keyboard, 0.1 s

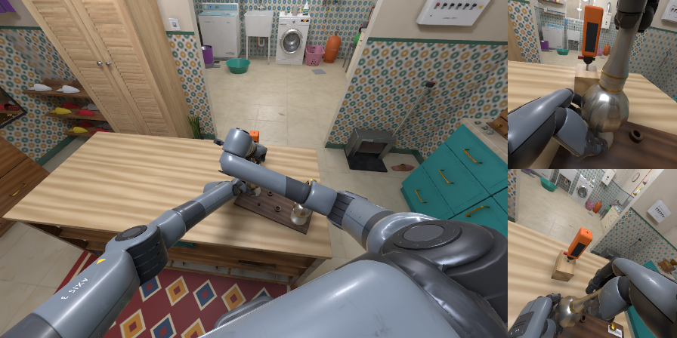R -2 537 494, -1 100 -1, 56 1 83, 9, tips 18 33 123, 25 59 124, 6 58 124, -14 43 56. L -9 711 495, 69 73 0, 8 -7 -99, 24, tips 22 -18 124, 26 -74 124, 6 -44 69, -13 -42 61. Base. Camera 739, 0 75 66, 100 0 0

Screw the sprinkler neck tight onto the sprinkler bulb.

R> q11 z3 thumb 0 -2 0 index 0 2 0 middle 0 2 0 L> x15
